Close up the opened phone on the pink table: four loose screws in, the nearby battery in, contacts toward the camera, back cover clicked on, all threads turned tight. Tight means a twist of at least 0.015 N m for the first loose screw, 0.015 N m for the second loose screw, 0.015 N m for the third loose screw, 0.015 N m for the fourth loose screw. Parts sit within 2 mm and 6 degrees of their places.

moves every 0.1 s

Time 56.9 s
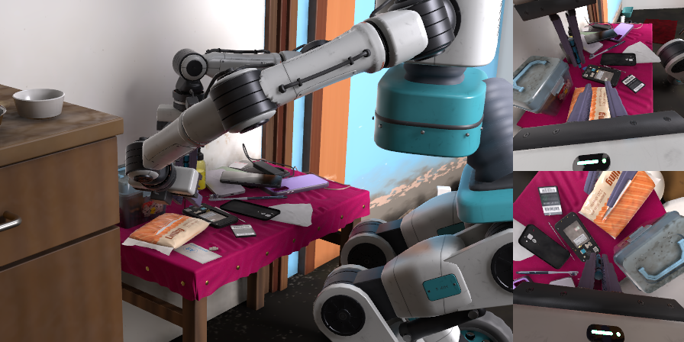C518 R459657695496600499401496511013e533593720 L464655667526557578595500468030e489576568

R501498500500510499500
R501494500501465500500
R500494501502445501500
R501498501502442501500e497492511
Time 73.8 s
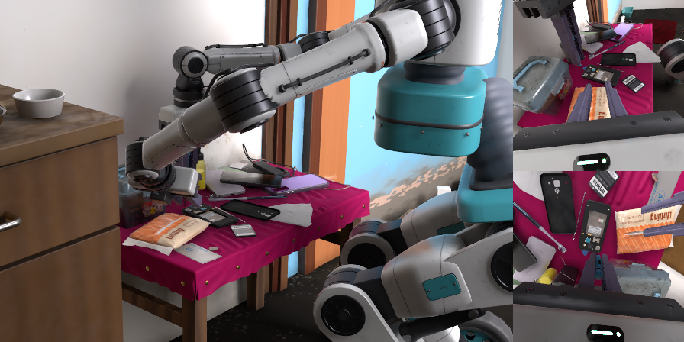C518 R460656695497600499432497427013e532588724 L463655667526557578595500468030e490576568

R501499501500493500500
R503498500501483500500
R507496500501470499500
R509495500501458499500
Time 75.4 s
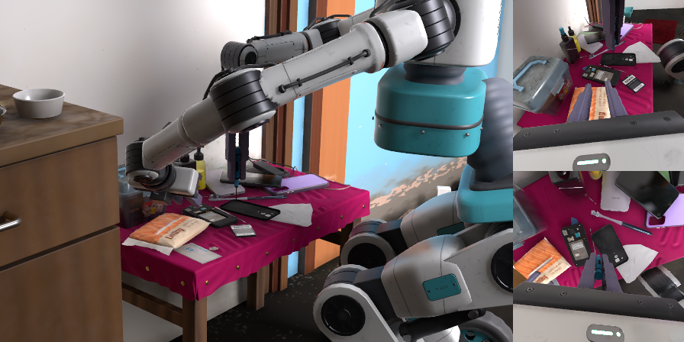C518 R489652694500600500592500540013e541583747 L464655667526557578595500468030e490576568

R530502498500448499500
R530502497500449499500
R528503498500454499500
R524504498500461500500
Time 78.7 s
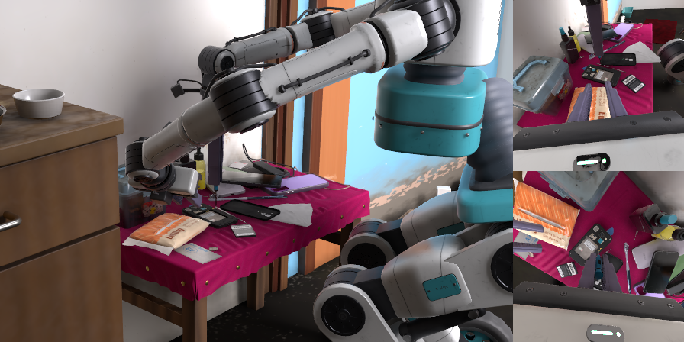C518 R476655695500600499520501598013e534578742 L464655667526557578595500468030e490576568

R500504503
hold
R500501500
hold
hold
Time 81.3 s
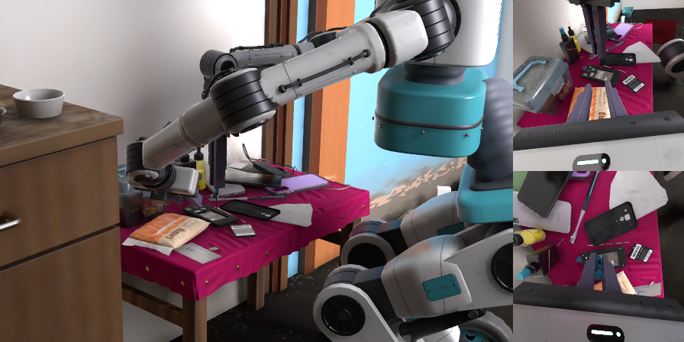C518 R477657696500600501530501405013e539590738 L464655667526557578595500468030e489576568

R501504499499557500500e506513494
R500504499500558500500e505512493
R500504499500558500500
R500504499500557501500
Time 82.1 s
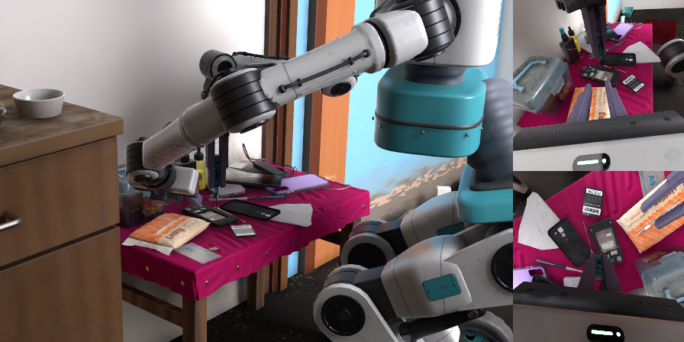C518 R476657695500600500401500485013e542600730 L464655667526557578595500468030e489576568

R500503500500550500500e504509490
R501499500500509500500
R501495500500465500500
R501494500500445500500
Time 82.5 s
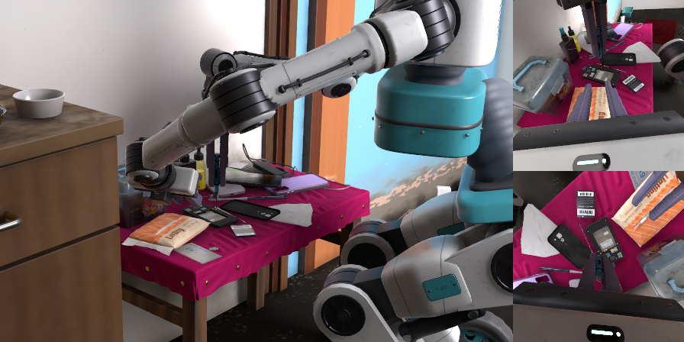C518 R476656695499600500402499478013e543601729 L464655667526557578595500468030e489576568

R501497501500441499500
R501500501500441499500
R501500501500442499500e495486513
R500500501500441500500
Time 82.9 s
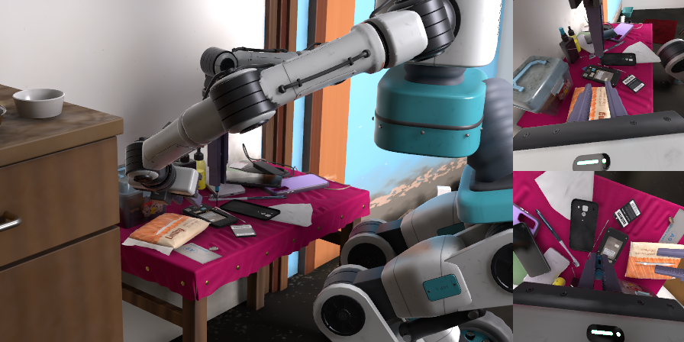C518 R477656696500600501456501410013e541595735 L464655667526557578595500468030e489576568

R500500501499441500500
R500499501499441499500
R500499501500441500500
R499500502500441500500
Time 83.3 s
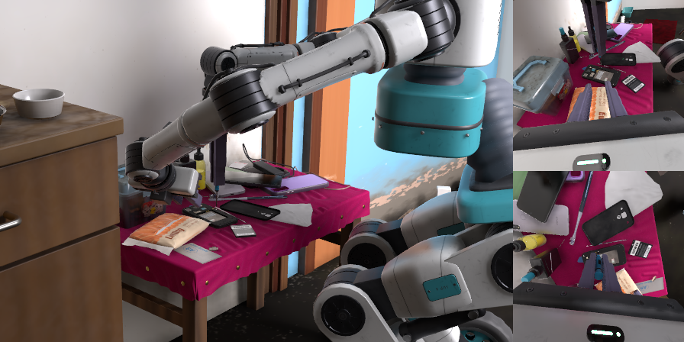C518 R477656696500600500544500410013e539590739 L464655667526557578595500468030e489576568

R499500501500441500500
R499500501500442500500e494486505
R499500500500442500500
R499500501500441500500
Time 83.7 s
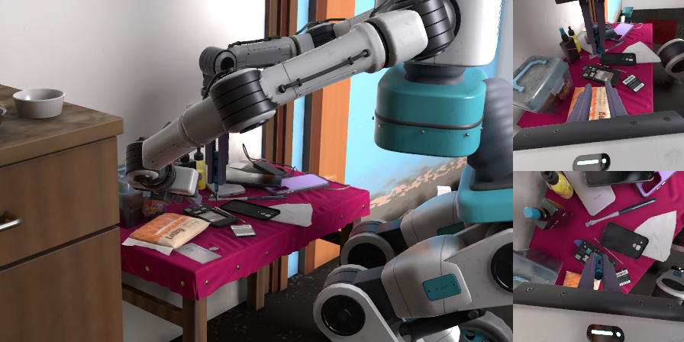C518 R476656696500600500597500477013e537585741 L463655667526557578595500468030e489576568

R499500500500441500500
R499500500500441500500
R499500499500441500500
R499499499500441500500
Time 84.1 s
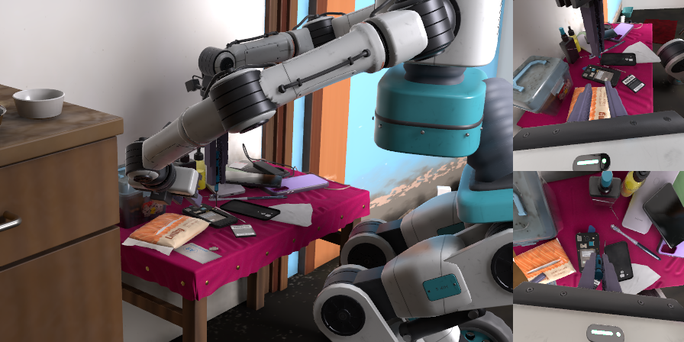C518 R476656696500600500578500562013e535581742 L464655667526557578595500468030e489576568

R499500499500441500500
R500500499500441500500e496490502
R500500499499445500500
R500500499499466500500
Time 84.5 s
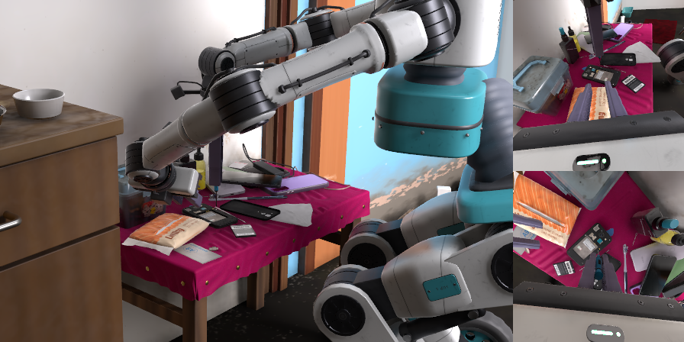C518 R476656696500600500507500600013e534578742 L464655667526557578595500468030e489576568

hold
R500500500500498500500
hold
hold
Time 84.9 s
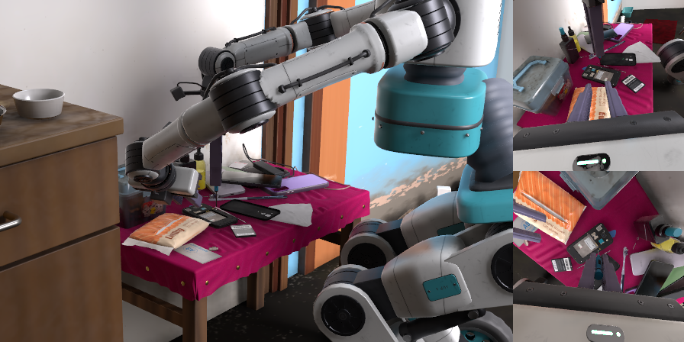C518 R476656696500600500503500600013e534577743 L464655667526557578595500468030e489576568

R500502500
R500505500
R500506500
R500505500500505500500
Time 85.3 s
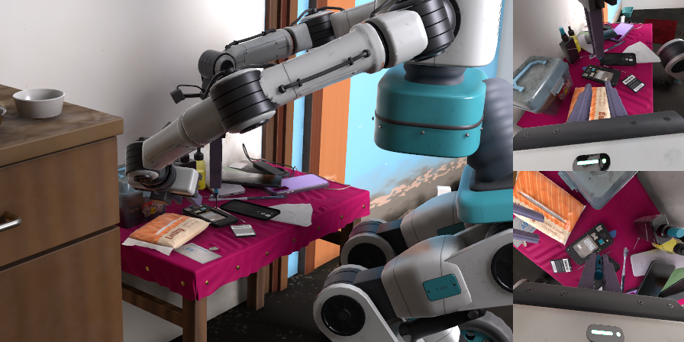C518 R476657696500600500504500600013e534578742 L464655667526557578595500468030e489576568

R500504501500525500500
R500504501500547500500
R500504501500558500500
R501504501500560500500e503507499
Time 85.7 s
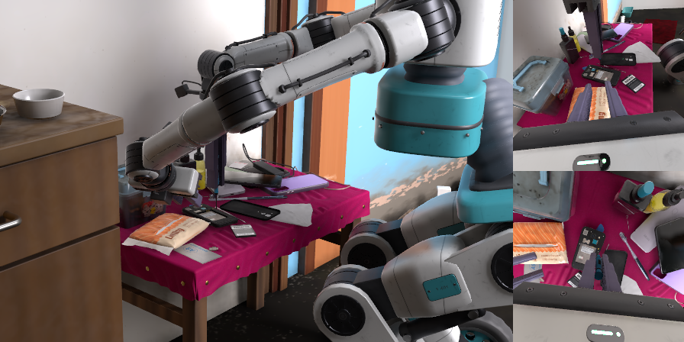C518 R476657696501600500567500574013e535581741 L464655667526557578595500468030e489576568

R501504501500560501500
R501504501500559500500
R501504501500559500500
R502504500500560500500
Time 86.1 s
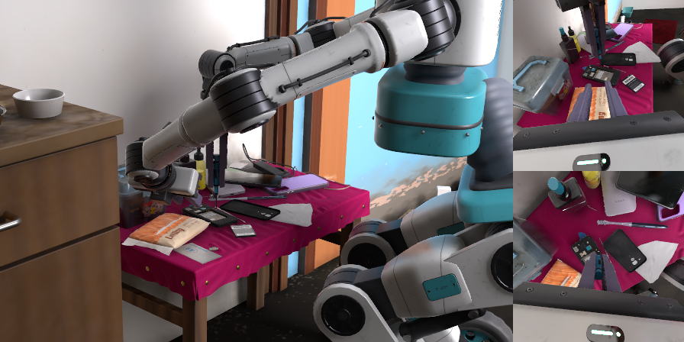C518 R476657696500600500600500494013e536584741 L464655667526557578595500468030e490576568

R502504500500560500500
R502504500500560500500
R501504500500560500500e504510496
R501504499500560500500
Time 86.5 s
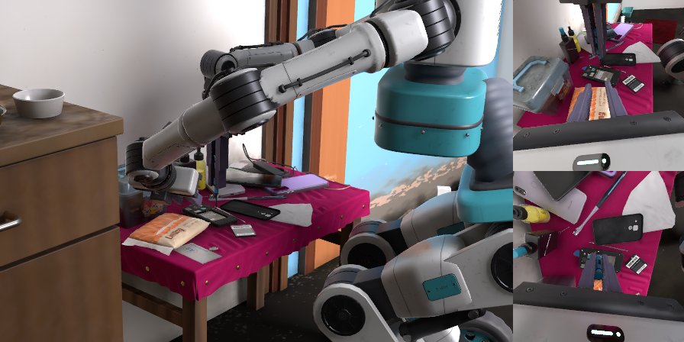C518 R477657696500600500558501418013e538589739 L464655667526557578595500468030e490576568

R501504499500560499500
R501504499500560500500
R501504499499560500500
R500504500499559500500
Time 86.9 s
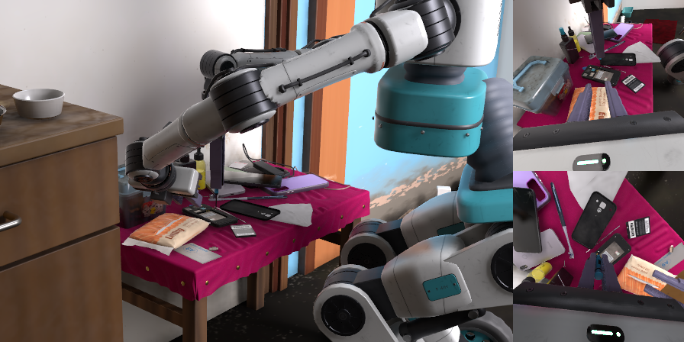C518 R477657696500600500472500404013e540594736 L464655667526557578595500468030e489576568

R500503500500559500500e504511492
R500503500500560500500
R500503500500560500500
R500503500500560500500
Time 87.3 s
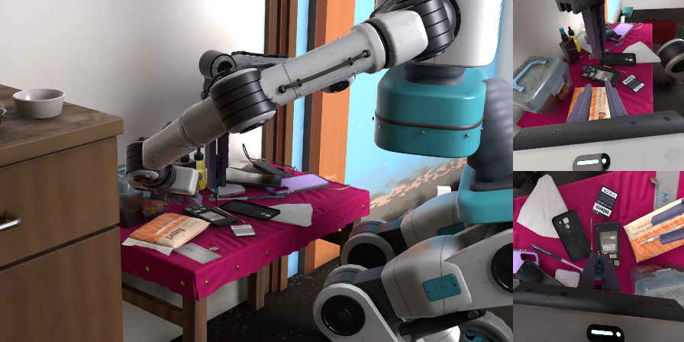C518 R476657695500600500408500462013e542599731 L464655667526557578595500468030e489576568

R500503500500560500500
R500503500500552500500e505509490
R501499500500510500500
R501494500500466500500
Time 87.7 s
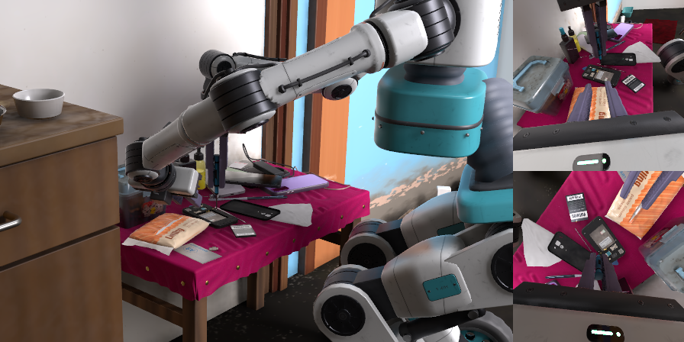C518 R477657695500600501400500499013e543602728 L463655667526557578595500468030e489576568

R501494500500446500500
R501497500499441500500
R501500501499441499500
R500500501500441499500e494485512
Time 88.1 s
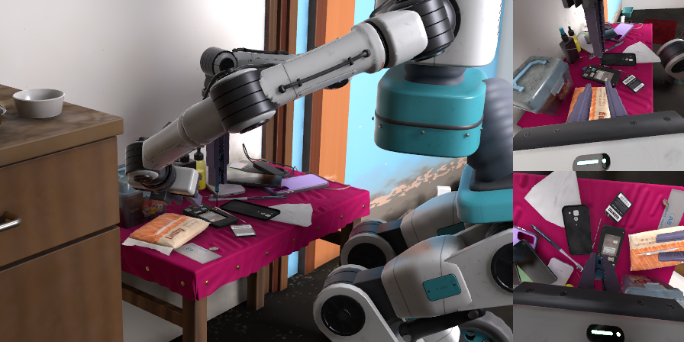C518 R477656695500600500438500422013e541597733 L464655667526557578595500468030e489576568

R500500501500441500500
R500500501500442500500
R500500501500442500500
R500499501500441500500
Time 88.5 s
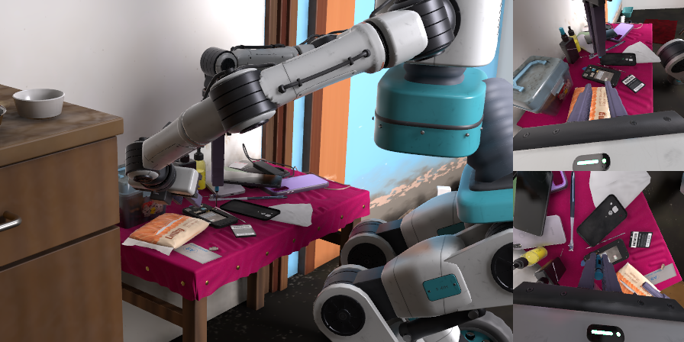C518 R477656696500600500522500402013e539592737 L464655667526557578595500468030e489576568

R500499501500441499500
R500500501500441499500
R499500501500441500500e496487506
R499500501500441500500
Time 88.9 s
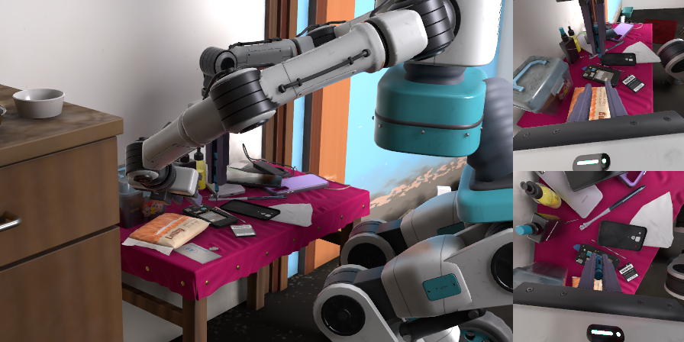C518 R477656696500600501590500457013e537586740 L463655667526557578595500468030e489576568

R499500500500441500500
R499500500499441500500
R499500500500441500500
R499500500500441500500
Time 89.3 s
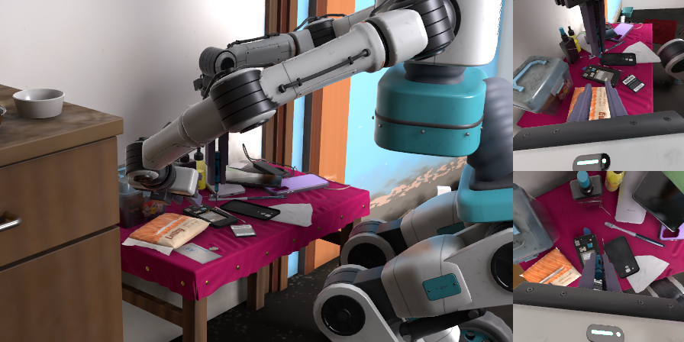C518 R476656696500600501590500544013e536582741 L464655667526557578595500468030e490576568

R499500499500441500500
R499499499500442500500
R500500499500441499500e496489502
R499500499499445500500
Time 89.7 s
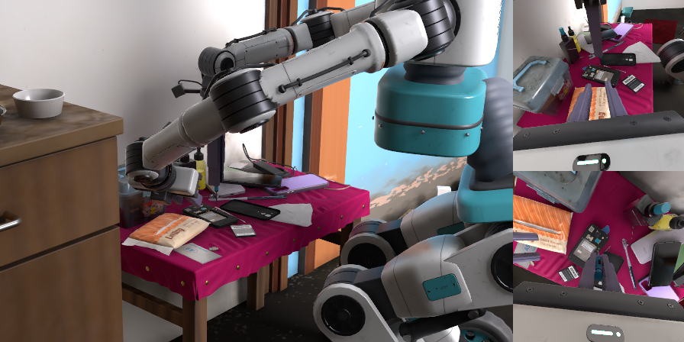C518 R476656696500600501523499597013e534578742 L464655667526557578595500468030e489576568

R500500499499466500500
R500499500500488500500
R500500500
hold
hold
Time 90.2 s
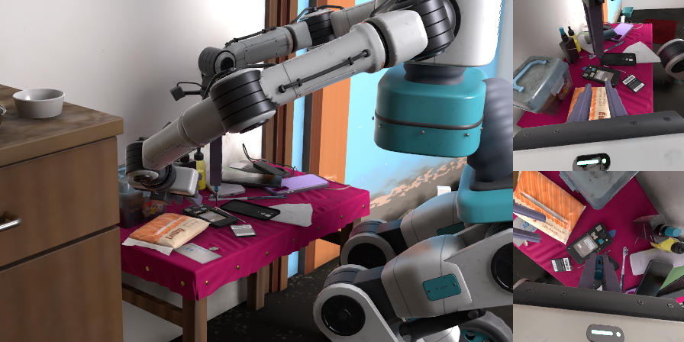C518 R476656696500600500503500600013e534577742 L464655667526557578595500468030e489576568

hold
R500502500
R500505499
R500506499
R500505500500504500500
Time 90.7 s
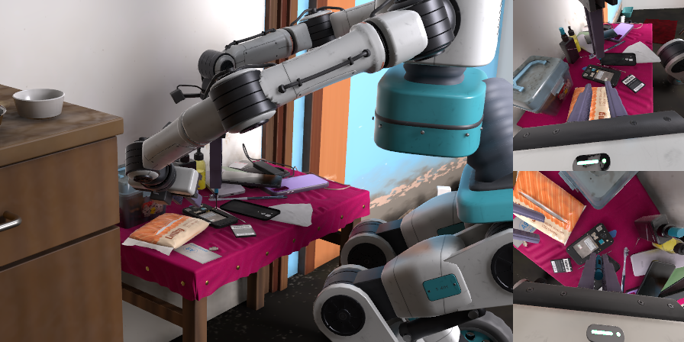C518 R476657696500600500503500600013e534578742 L464655667526557578595500468030e489576568

R500504501500525500500
R500504502500548500500
R501504502500558500500
R501504502500559501500e504508501
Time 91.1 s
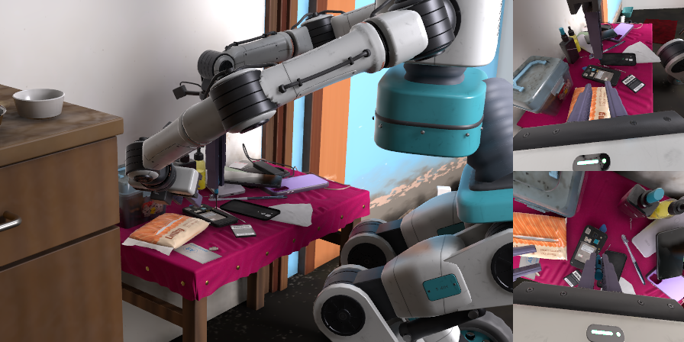C518 R476657696501600500558500581013e535581741 L464655667526557578595500468030e490576568

R501504501500559500500
R501504501500560500500
R502504501500560500500
R502503501500560500500
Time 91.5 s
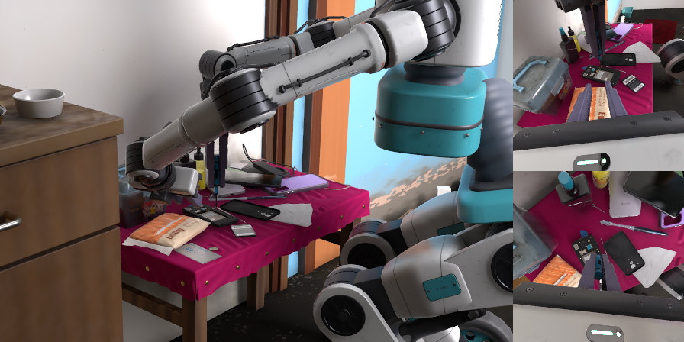C518 R476657696500600500600500505013e537584741 L464655667526557578595500468030e489576568

R502503500500560500500
R502503500500560499500e504509496
R502503500500559499500
R501503499500559499500
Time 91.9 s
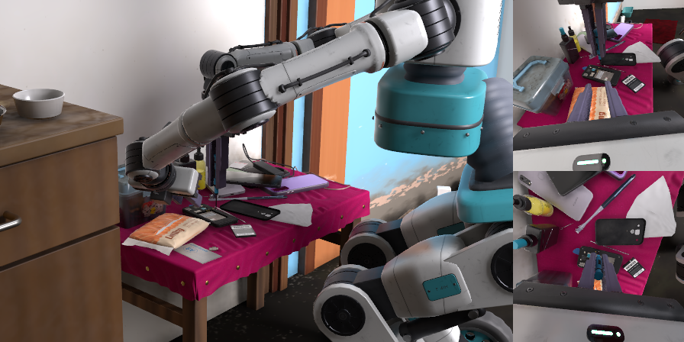C518 R477657696500600500566500425013e538588739 L463655667526557578595500468030e489576568

R501503499500560500500
R501503499499560500500
R501503499499560500500
R500503499499560500500e504511492
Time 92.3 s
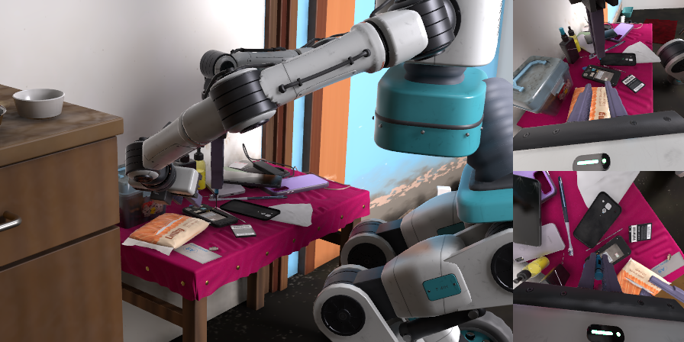C518 R477657696500600500483500402013e540594736 L464655667526557578595500468030e490576568

R500503499500559500500
R500503499500559500500
R500503499499560500500
R500503500499560501500
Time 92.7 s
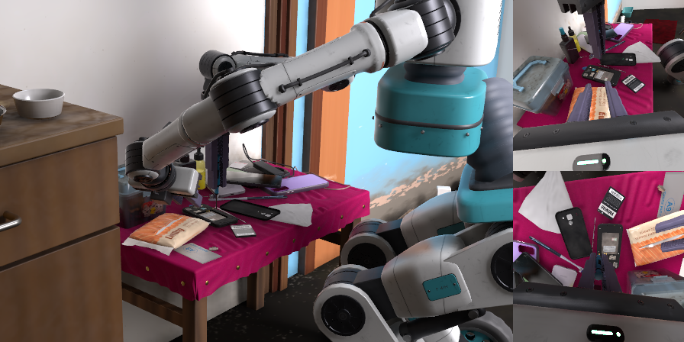C518 R477657695500600501412501452013e542599731 L464655667526557578595500468030e490576568

R500503500500560501500e506512489
R500502500500552500500
R500498500499510500500
R501494500499465500500
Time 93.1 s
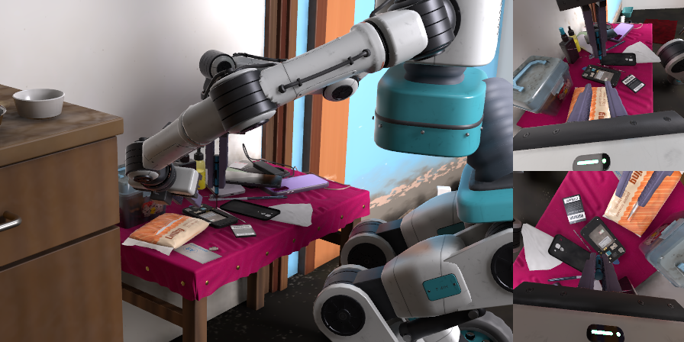C518 R477657695500600500400500508013e543602728 L464655667526557578595500468030e490576568

R500494501500445500500
R500497500500442500500
R501500500500442499500e494486514
R501500501500441499500
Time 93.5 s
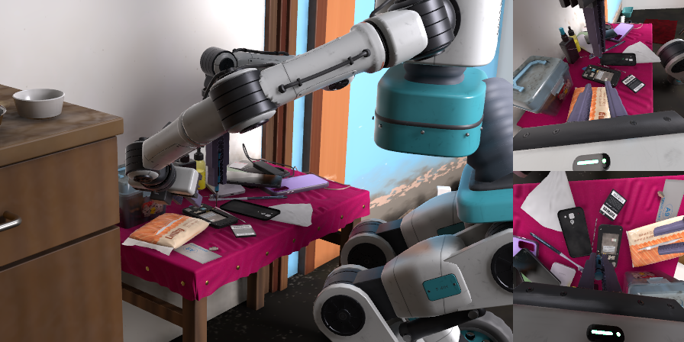C518 R477656695500600500429500429013e541597733 L464655667526557578595500468030e489576568

R500500502500441500500
R500500501499442500500
R500500500499442500500
R500500501500441500500
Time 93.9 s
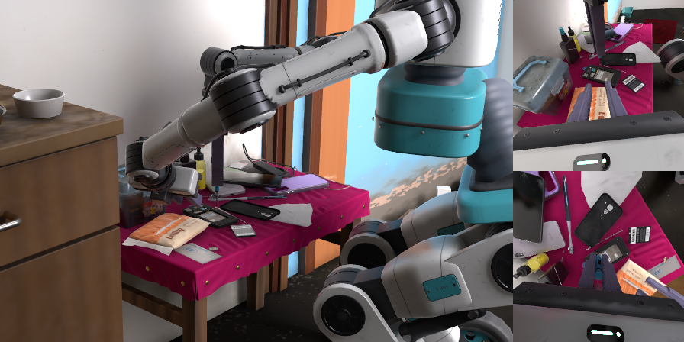C518 R477656696500600500511500401013e539592738 L464655667526557578595500468030e489576568

R500499501500441500500
R500500500500441500500e495486506
R499500501500441500500
R499500501500441500500
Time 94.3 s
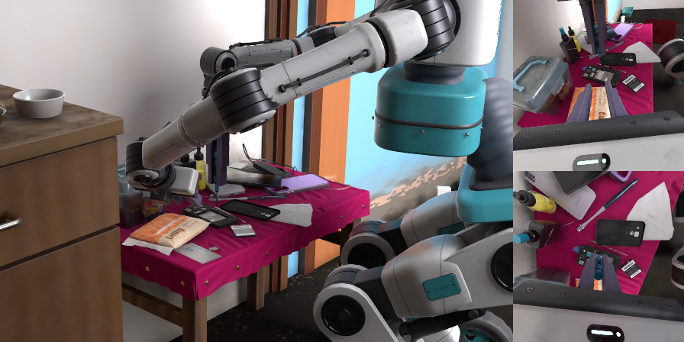C518 R477656696500600500585500447013e537586740 L463655667526557578595500468030e490576568

R499500501500441500500
R499500500500441500500
R499500500500441500500
R499500500500441500500
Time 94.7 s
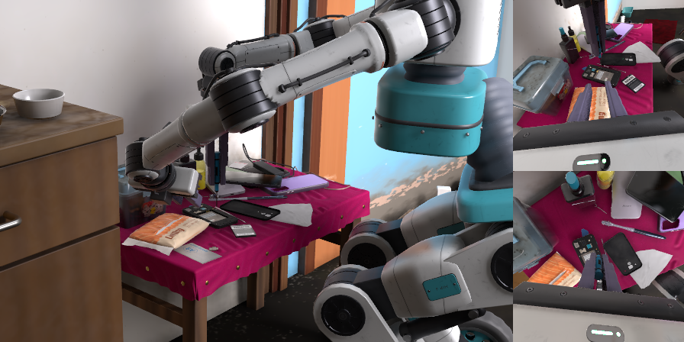C518 R476656696500600500594500533013e536582741 L464655667526557578595500468030e490576568

R499499499500441500500
R499499499499441500500e496489503
R500500499499441500500
R500500500500446500500
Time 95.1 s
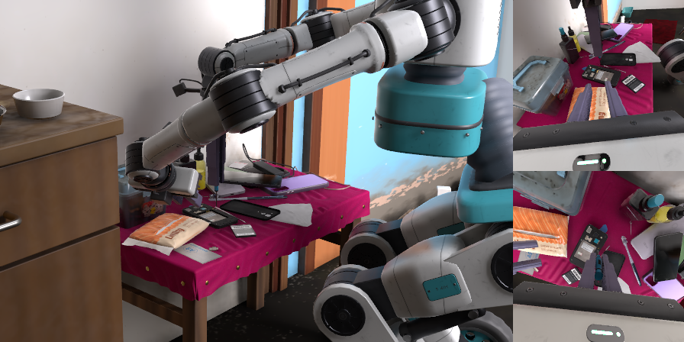C518 R476656696500600500533500594013e534578742 L464655667526557578595500468030e489576568

R500500499500466500500
hold
hold
R500500500500500500500
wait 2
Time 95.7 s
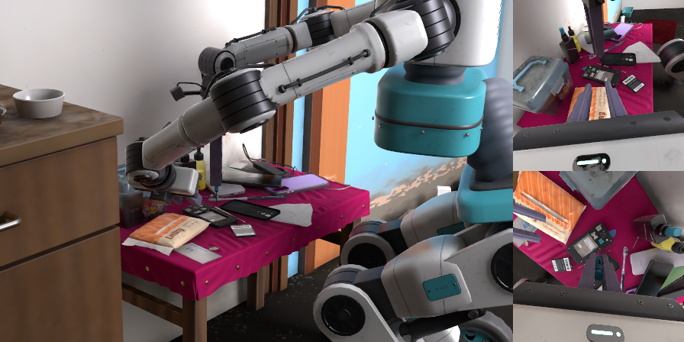C518 R476656696500600500503500600013e534577742 L464655667526557578595500468030e489576568

R500502500
R500505500
R500506500
R500506500500504500500
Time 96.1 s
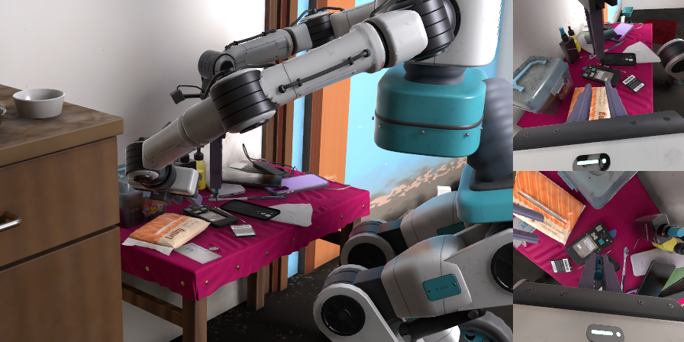C518 R476657696500600500504500600013e534578742 L464655667526557578595500468030e489576568

R500504500500525500500
R500504501500547501500
R501504501500556501500
R501504501500558500500e504507500
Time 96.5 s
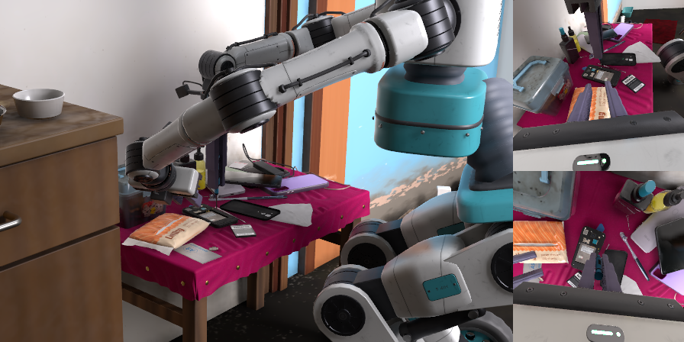C518 R476657696500600500566500575013e535581741 L464655667526557578595500468030e489576568

R501504501500559500500
R501504501500560500500
R501504501500559500500
R501504500500559500500
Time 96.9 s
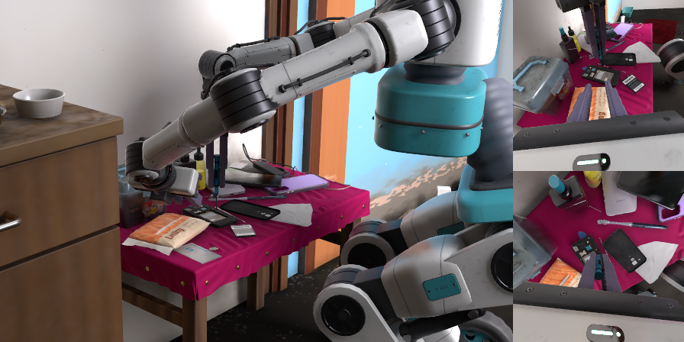C518 R476657696500600500600500496013e536584741 L464655667526557578595500468030e490576568

R502504500500559500500
R502504500500559500500e505510498
R501504500500559500500
R501504500500559500500
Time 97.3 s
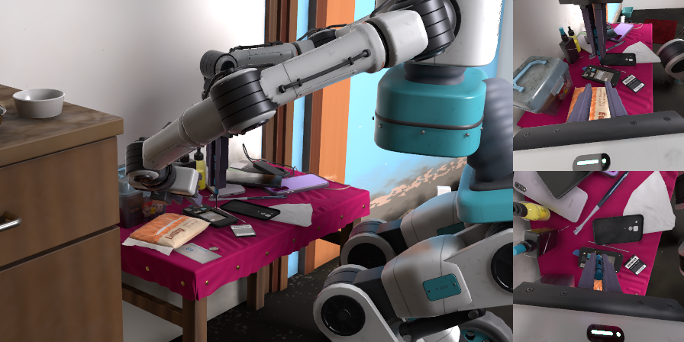C518 R477657696500600500560500420013e538588739 L464655667526557578595500468030e489576568

R501504500500559500500
R501504500500559500500
R501504500500560499500
R500503500500560500500e504511492
